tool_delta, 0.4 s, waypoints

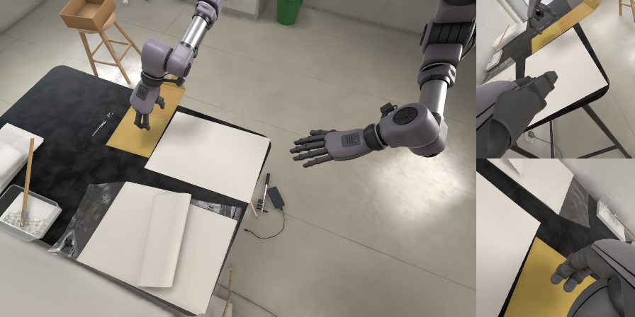R -290 665 491, -11 98 17, -51 9 -86, 80, tips 15 1 124, 25 95 126, 5 97 125, -11 40 66, -27 37 59. L 267 593 302, 0 100 0, 99 0 -13, 29, tips 55 -104 74, 30 -143 97, 5 -153 102, -20 -145 98, -44 -122 85. Base. Camera 726, 1 90 44, 100 -1 0

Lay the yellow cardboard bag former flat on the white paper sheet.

R504384500504446470468t500519500i498483500m500482500r500500500l500500500 L501501500t500500500i500500500r500500500 B500500500
